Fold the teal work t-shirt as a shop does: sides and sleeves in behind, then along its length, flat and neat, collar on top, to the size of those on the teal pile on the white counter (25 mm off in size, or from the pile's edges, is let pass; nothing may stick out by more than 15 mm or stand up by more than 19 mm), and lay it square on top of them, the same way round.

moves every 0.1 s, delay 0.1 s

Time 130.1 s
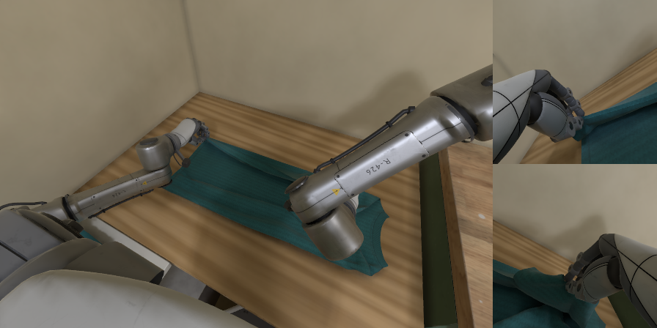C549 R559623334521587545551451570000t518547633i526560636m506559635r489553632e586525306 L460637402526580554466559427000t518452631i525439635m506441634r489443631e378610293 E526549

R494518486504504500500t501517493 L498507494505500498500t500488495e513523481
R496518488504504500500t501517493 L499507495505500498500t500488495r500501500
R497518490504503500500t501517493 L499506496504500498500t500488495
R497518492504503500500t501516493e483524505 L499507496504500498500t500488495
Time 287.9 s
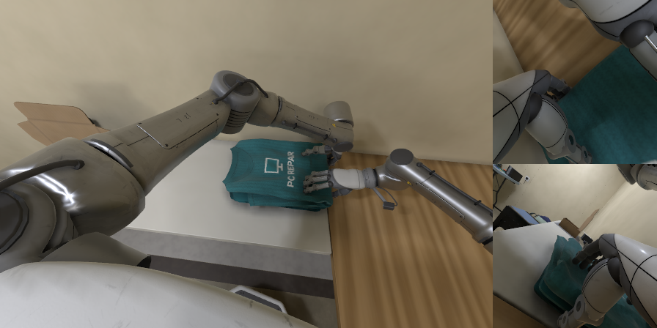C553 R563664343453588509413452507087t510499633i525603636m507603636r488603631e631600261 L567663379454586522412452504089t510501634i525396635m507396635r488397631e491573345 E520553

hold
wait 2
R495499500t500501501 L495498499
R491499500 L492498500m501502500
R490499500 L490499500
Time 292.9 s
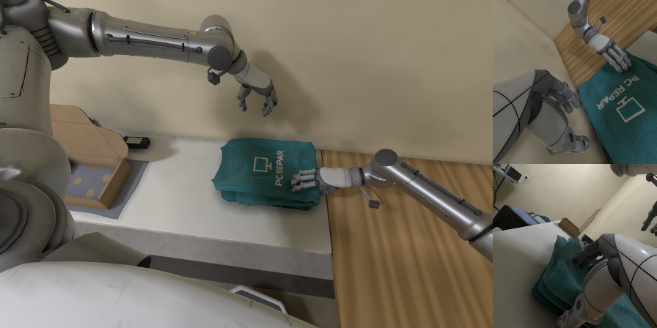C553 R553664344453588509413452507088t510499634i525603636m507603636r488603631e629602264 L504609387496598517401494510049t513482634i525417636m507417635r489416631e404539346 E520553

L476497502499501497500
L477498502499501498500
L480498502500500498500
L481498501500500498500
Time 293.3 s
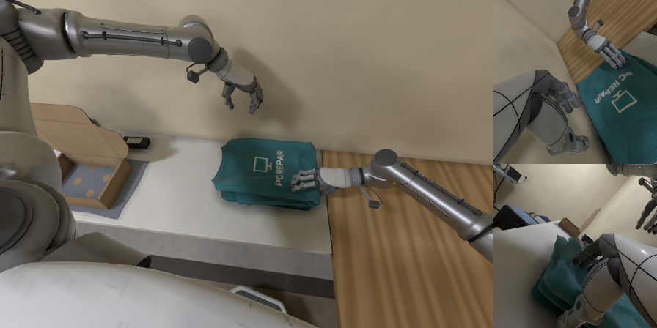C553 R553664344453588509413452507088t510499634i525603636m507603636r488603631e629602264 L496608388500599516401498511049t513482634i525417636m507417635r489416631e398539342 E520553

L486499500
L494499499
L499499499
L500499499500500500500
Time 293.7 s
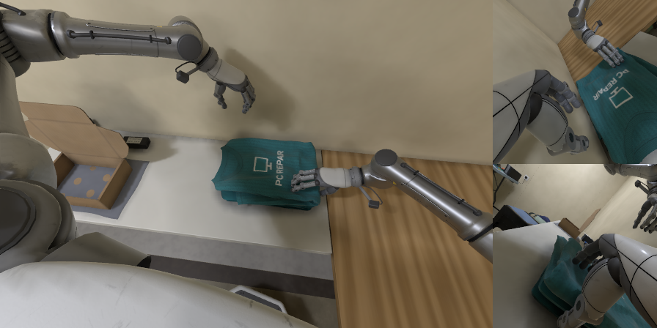C553 R553664344453588509413452507088t510499634i525603636m507603636r488603631e629602264 L491608389501599516401500511049t513482634i525417636m507417635r489416631e394539339 E520553

hold
hold
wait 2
L502499498
hold
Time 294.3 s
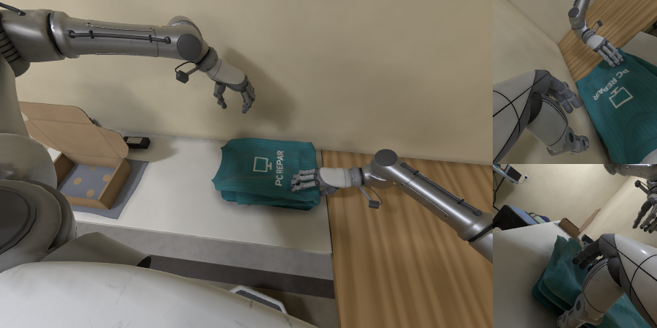C553 R553664344453588509413452507088t510499634i525603636m507603636r488603631e629602264 L491608389501599516401500511049t513482634i525417636m507417635r489416631e394539339 E520553

Rt500502501
hold
hold
R504491498 L498502496499500500500t500498500i500502500m500502500r500502500
R508484497e508489499 L496505494t501495500i500506500m500505500r500505500
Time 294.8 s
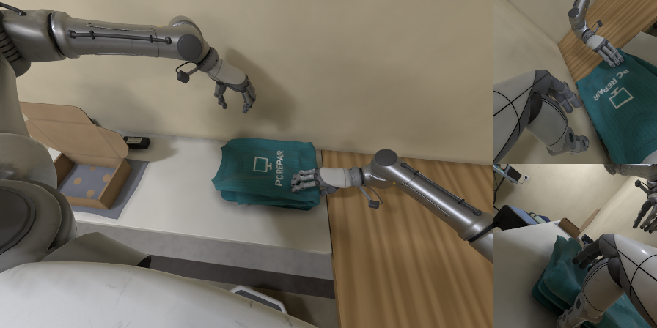C553 R553662344453588509413452508087t510499634i525603636m507603636r488603631e629602264 L491609388501599516401500511048t513482634i525418636m507418635r489417631e393539339 E520553

R509481497t500502500 L495506493499499499500t501492500i500509500m500508500r500508500
R506483496500502500500t500499500 L495507492499499499500t502490500i500510500m500510500r500510500
R502484496500505500500 L496508491499499500500t502489500i500506500m500511500r500511500e500500500
R499485496499507500500m500499500r500498500 L496508491498499500500t501496500i500506500m500505500r500505500
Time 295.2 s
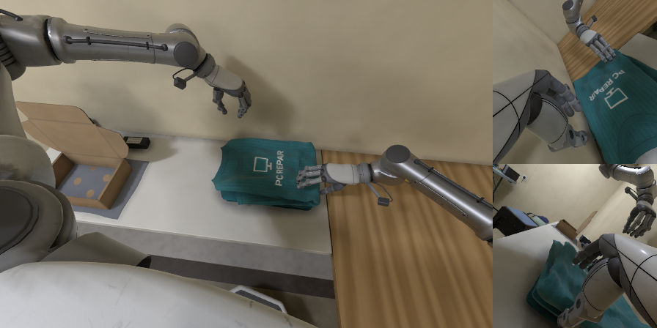C553 R556656343453588511413452509086t510500634i525603636m507603636r488603631e633598262 L489612386502599514400501510029t515473634i525427636m507427635r489426631e392540338 E520553

R496486496499509501500t500503500i500497500m500495500r500495500 L495508491t501496500i500504500m500504500r500504500
R494487496499510501500t501506500r500495500 L494509491498499499500t500499500i500502500m500501500
R492487495499510501500t501506500i500497500m500495500r500495500 L494510490t501493498i499504499m500503499
R490486495499510500500t500501500i500497500m500496500 L494511490498499500500t500498500i500501500m500501500
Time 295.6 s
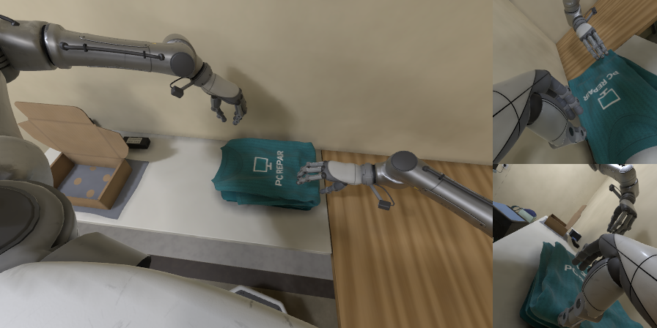C553 R554650342455588516416452524078t511505635i525600636m507598636r488598631e639593257 L487617382503599511400502508018t516467634i525432635m507433635r489432631e389541336 E520553

R488488495499511500500t500501500i500497500e510480499 L495512490498499500500t500496499i500503499m500501499
R488490495500511501500i500497500m500499500e509476504 L495512490498499499500t500493498i500505498m500502499
R489492496500510501500i500497500e506478507 L496509490t500501500i500499500m500499500
R492496498499508500500t500498500i500502500e504481508 L497507492499499500500
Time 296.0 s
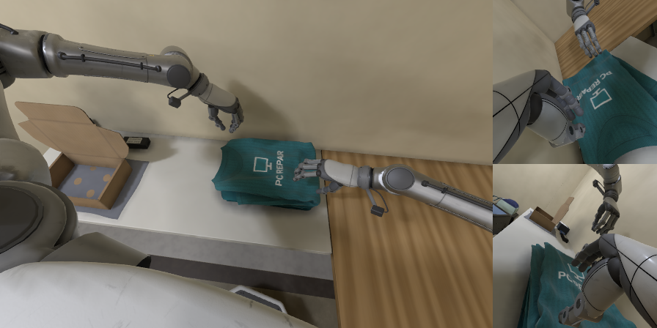C553 R549646341457588522421452537074t511506635i525596636m507595636r488596631e643582258 L485622378503600509400503507010t517461633i525436634m507434634r489432631e387542335 E520553

R495498499499507499500t500502500i500499500m500498500e501489506 L497507493499499500500t499505502
R488496495500506501500t500499500m500500499e498514493 L497507493499499500500
R483495493501508502500t500501500m500501500 L497509491498499500500
R485498494501511501500t500501500m500499500 L497511489498499499500
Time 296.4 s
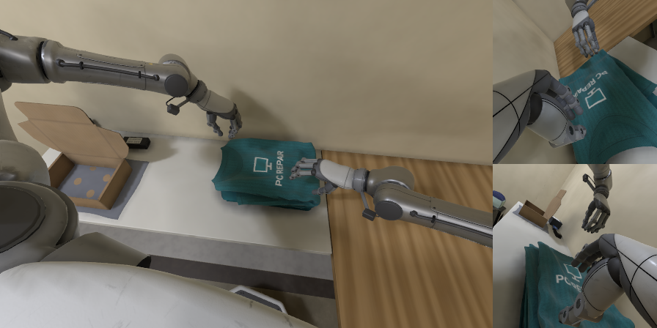C553 R545645340459588524424453544073t511505635i525596636m507595635r488596631e643582258 L483625376503600507400503505017t516466634i525433635m507433635r489432631e387543334 E520553

R488500497501514501500t500509500i500496500m500497500 L496513488498499499500
R486500499501514501500t500515499i499493500m500495499 L496514488498498500500
R485501499501514500500t500497499i500501500m500502500 L497515489498498500500
R484500499502514500500t499495499i500503499m500503500 L497515489498499499500
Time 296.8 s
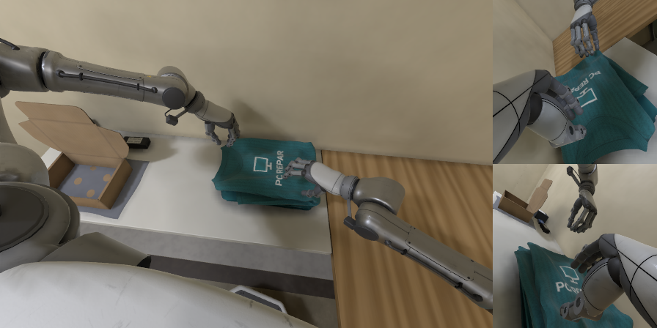C553 R538644339464587533436451559060t513515634i524591636m507592635r488596631e628616241 L482632371504600503400504503017t516466635i525433635m507433635r489432631e385546333 E520553

R484500499502515500500t499492500i500504500 L498514488498499499500
R483500498501515500500 L498515487498499500500
R482501498501514500500t500498500i500501500 L499515487498499499500
R482501499501514500500 L499515487499498499500
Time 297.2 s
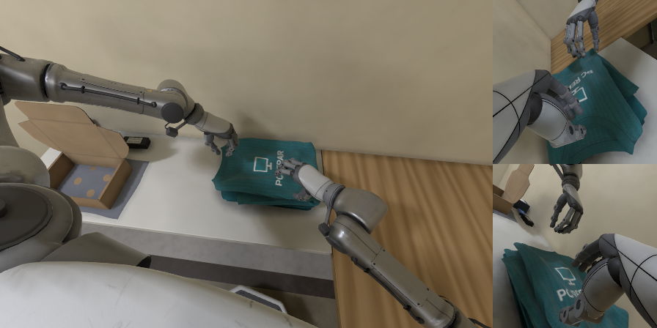C553 R531644340471587541450450570072t511507634i525595636m507595635r488596631e608635233 L481639366505600500400505501017t516466635i525433635m507433635r489432631e384549333 E520553

R481501500501514500500 L500514487
R480500500501513500500 L501514486500499499500
R480500499501513500500 L502514486500499499500
R480500500501513500500e451513492 L501514486500498499500e499510499
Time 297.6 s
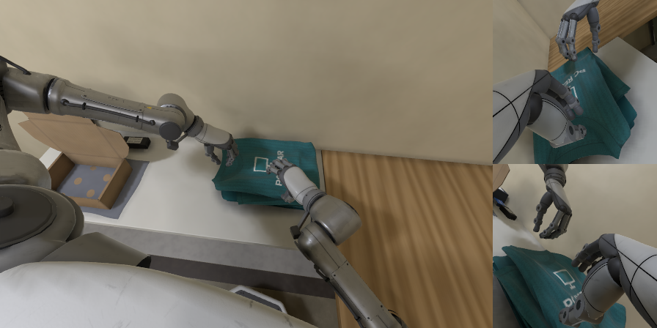C553 R524644340478586546463449577073t511506634i525595635m507595635r488596631e590644228 L481644361506600500400506499017t516466635i525433635m507433635r489432631e383552332 E520553

R480500500501512500500e461508497 L501513487
R480501500501512500500e466506500 L502513489
R479501501501511500500e467504502 L502514491500499499500
R479500502501510500500e471502504 L501512494
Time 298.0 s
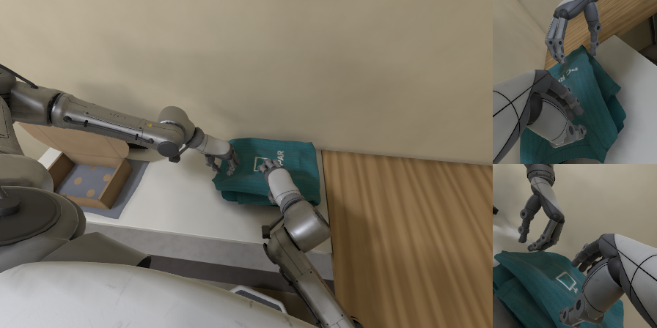C553 R514644341487585551479448583073t511506634i525595635m507595635r488596631e568649226 L482651356508600500400508497017t516466635i525433635m507433635r489432631e382559331 E520553

R487500500 L501506496501499500500
L501501498
R501500499500500500500
hold
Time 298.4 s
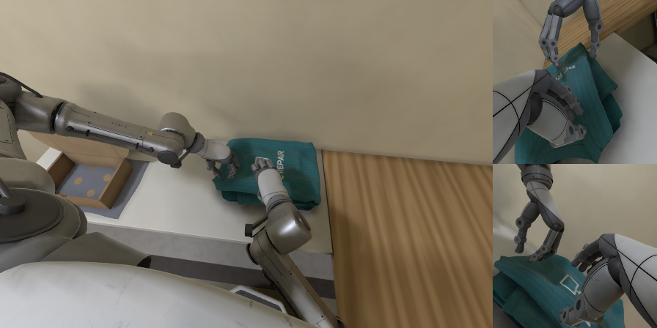C553 R511645341490585551484448584073t511506634i525595635m507595635r488596631e564649226 L482653356508600501400508496017t516466635i525433635m507433635r489432631e382561330 E520553

R501499499 L501499498
hold
R493501500500502500500e496500505 L500502498
R481505503500506500500e488499512 L500508498
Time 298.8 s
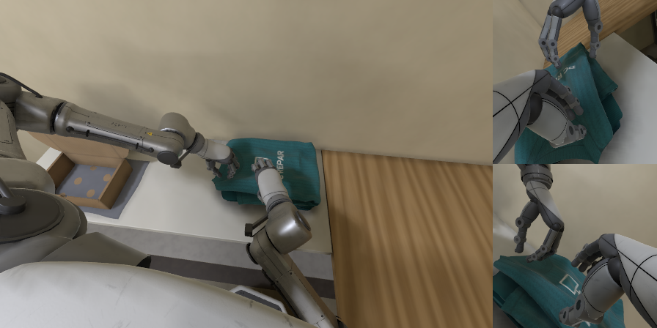C553 R511645341490585551484448584073t511506634i525595635m507595635r488596631e563649226 L482653356508600501400508496017t516466635i525433635m507433635r489432631e382561330 E520553

R475508505501509500500e485498515 L501512498
R478510506501509500500e481498511 L500512499
R487512505501507500500e482499504 L500511499
R495514502500504500500e489500499 L501511498
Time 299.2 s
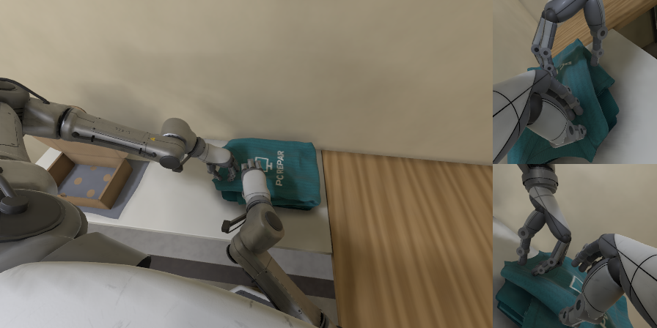C553 R502650344497585553495447585073t511506634i525595635m507595635r488596631e555648231 L482659355508600500400508496017t516466635i525433635m507433635r489432631e383565330 E520553

R500516501500502501500e497500498 L502510498
R501518501 L501509499
R501515501 L500506499
hold
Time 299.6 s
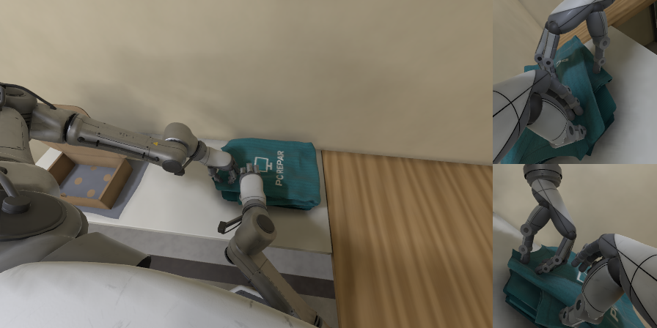C553 R501657346498585553497447585073t511506634i525595635m507595635r488596631e555648230 L482662356508600501400508496017t516466635i525433635m507433635r489432631e384568331 E520553

R501502500
Li500499501
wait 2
R501501501 L500504499
R501500502 L500503499t500499499
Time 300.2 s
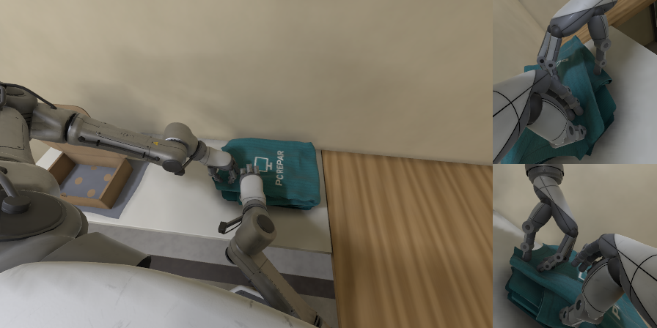C553 R501657346498585552497447585072t511507634i525595635m507595635r488596631e555648230 L482662356508600501400508496018t516467635i525433635m507433635r489432631e384567331 E520553

R501500504
R501501505
R502501506
R502502507 Lt500499500
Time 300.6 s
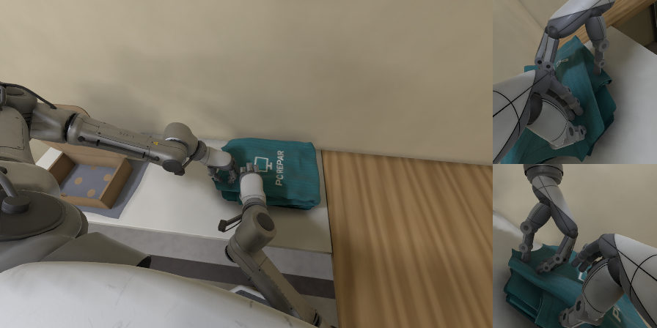C553 R501656347498585552497448585076t511503633i525595635m507595635r488596631e554648232 L482662356508600501400508496017t516466634i525434635m507433635r489432631e384567331 E520553

R503502508t501505501e506499509 Li500498500
R502502507e511499511 Li500498501
R502502506t501504501e511499512
R502501506e510498511 Li500499500r500502500
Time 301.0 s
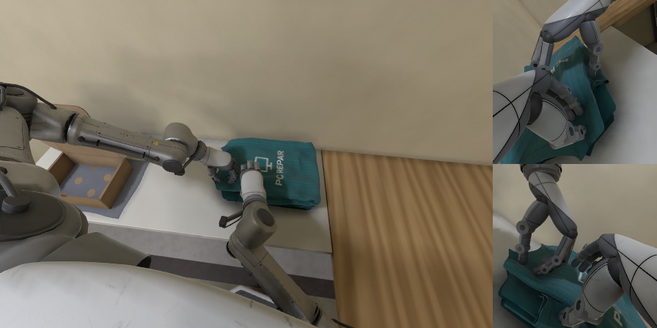C553 R502656350498585552497448585074t511506634i525595635m507595635r488596631e557648236 L482662356508600501400508496017t516466634i525434635m507433635r489432631e384567331 E520553

R502501507e506498509 Lt500494499i500502499m500502500r500505500
R502501506t500502500 Lt501489497i500505498m500503499r500506500
R502501503 Lt501489497
L499502499500499500500t500494498
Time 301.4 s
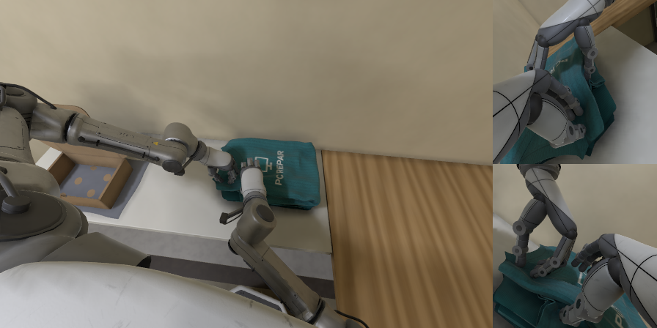C553 R502656352498585552497448585071t512508634i525595635m507595635r488596631e558647238 L482662356508600501400508496008t517459632i525436634m507435634r489437632e384568331 E520553

Lt499500500i500502500
Rt500499500 Lt499504501i500500501
Lt499505502m500499501
Lr500501500
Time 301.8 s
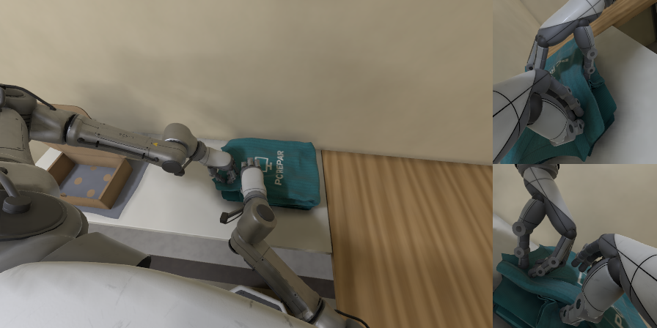C553 R502657352498585552497448585071t512508634i525595635m507595635r488596631e558647238 L482662356509600501400509496006t517458632i525436634m507435634r489438631e384568330 E520553

L500502499t499503501i500499500
Rt500498499 Lm500501500
R501500500502500500500t500497499i500501500m500501500r500501500 Lr500501500
R501499501505500500500i500499500m500500501r500499500 Lt499502501i500499501
R501499501507500500500t499496500i500502500m500502500r500502500 Lt499503501
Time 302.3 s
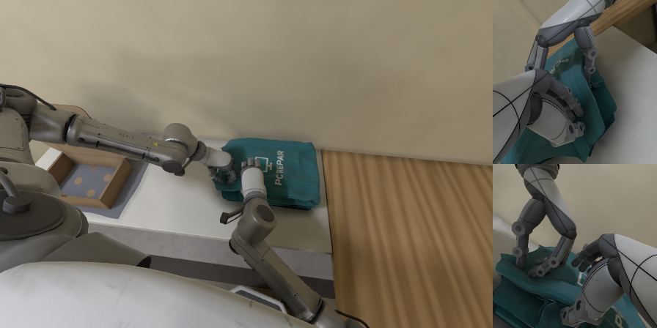C553 R502656352498584555497445583074t511506633i525596635m507596635r488596631e559647238 L482662356509600500400509496009t517461633i525436634m507435635r489440631e384568330 E520553

R502499501507500500500t500499501i500499500m500499500r500499500 Lm500499500
R502499501507500500500t499497501i500503500m500502500r500502500
R502499501508500500500t500499500i501500500m499500500r501500500
R501499501508500500500t499497500i500503500m500503500r500503500
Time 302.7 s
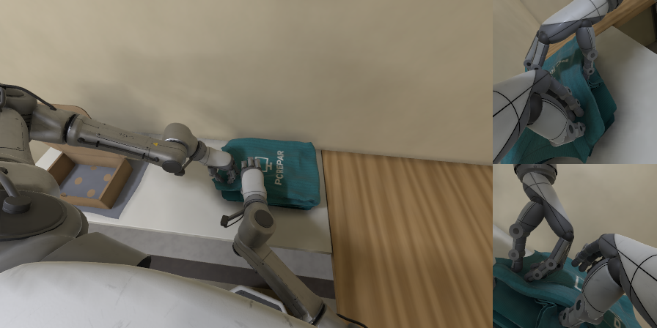C553 R502655353498578563497437578078t511503634i525597635m506597635r489597631e559648236 L482662356509600501400509496010t517462634i525437635m507435635r489440631e384568330 E520553

R501500502507500500500t500498500i500501500m500502500r500502500 Lm500500501
R502499502507500500500t499497500i500503500m500503500r500503500
R502499502508500500500t500499500i500501500m500501500r500501500
R502500502507499501500t500497500i500502500m500502500r500502500 Lr500501500
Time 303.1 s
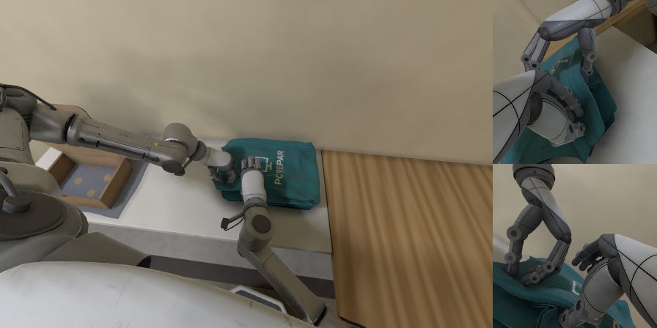C553 R502654354498572570497430572082t510501634i525599635m506599635r489600631e560648235 L482662356509600501400509496010t517462634i525437635m507435635r489440631e384568330 E520553

R502500502505499501500t500498500i500501500m500501500r500501500
R502500503503500500500t499497500i500502500m500502500r500502500
R501500504m500502500
R501500504
